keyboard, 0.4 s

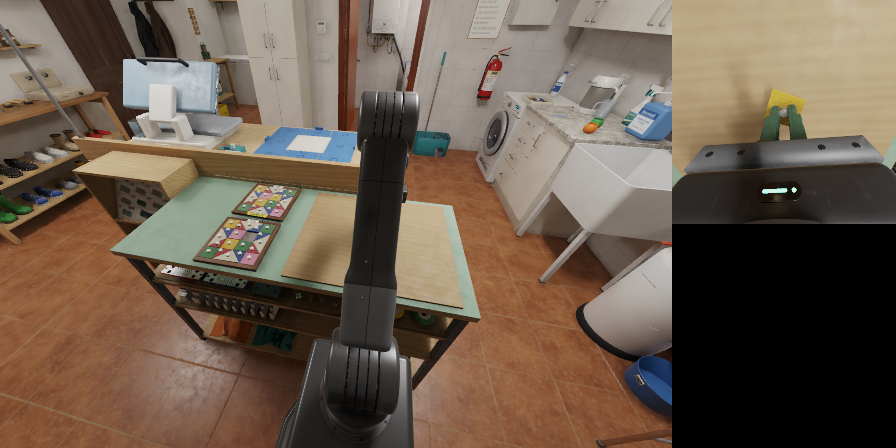R 199 584 711, 1 100 0, 97 -1 -23, 12. Base. Head 11 42. Camera 666, 0 67 74, 100 0 0

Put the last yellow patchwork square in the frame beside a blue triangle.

> a95 s10 q5 x12
